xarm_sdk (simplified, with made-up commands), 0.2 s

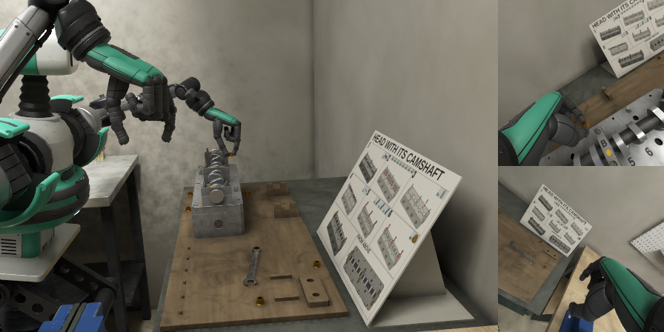R 347 -347 1215, 0 0 -100, 100 1 0, 30, tips 15 16 125, 15 78 126, 6 44 74, -10 40 66, -22 39 59. L 477 296 1034, 5 -18 -98, -100 4 -6, 1, tips 15 -35 124, 16 -58 126, 6 -45 63, -10 -42 56, -22 -42 51. Base. Camera 466 -1036 1341, 5 97 -26, 100 -6 -5
right.set_servo_cartesian([347.5, -346.6, 1215.3, -180.0, 0.2, 90.5])
right.set_gripper_position(268)
right.move_thumb(14.7, 15.5, 124.6)
right.move_index(15.0, 77.8, 125.7)
right.move_middle(6.2, 43.7, 73.9)
right.move_ring(-9.8, 40.2, 65.8)
right.move_little(-21.5, 39.2, 59.5)
left.set_servo_cartesian([477.0, 296.4, 1033.6, -176.8, -10.0, -93.0])
left.set_gripper_position(10)
left.move_thumb(15.2, -35.3, 124.3)
left.move_index(15.8, -57.9, 125.6)
left.move_middle(6.5, -44.8, 63.2)
left.move_ring(-10.4, -42.4, 56.0)
left.move_little(-22.1, -41.6, 51.0)
base.move(0.0, 0.0, 0.0)

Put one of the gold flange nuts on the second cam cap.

right.set_servo_cartesian([347.7, -346.6, 1215.3, -180.0, 0.2, 90.5])
right.set_gripper_position(269)
right.move_thumb(14.7, 15.6, 124.6)
right.move_middle(6.1, 44.0, 74.1)
right.move_ring(-9.8, 40.2, 66.0)
right.move_little(-21.4, 39.3, 59.5)
left.set_servo_cartesian([467.3, 285.8, 1036.9, -176.9, -9.9, -76.1])
left.set_gripper_position(0)
left.move_thumb(16.3, -48.4, 120.0)
left.move_index(17.8, -45.0, 120.8)
left.move_middle(6.4, -44.8, 63.0)
left.move_ring(-10.6, -42.6, 55.8)
left.move_little(-21.5, -41.6, 51.5)
